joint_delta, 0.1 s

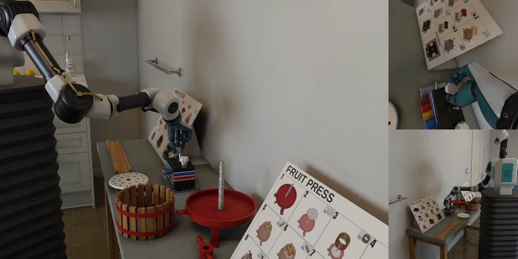R joints 3 41 87 54 -57 -23, 450 -448 121, 0 0 -100, 95 30 0, 26, tips 13 25 124, 25 65 126, 6 66 125, -9 40 62, -21 39 56. Torso joints 447. Base. Camera -539 -1436 596, 71 65 -27, 68 -74 1

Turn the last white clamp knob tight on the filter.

R464452550275521804485t504520495i498487496m500490496r500500497l500501498 B500500500
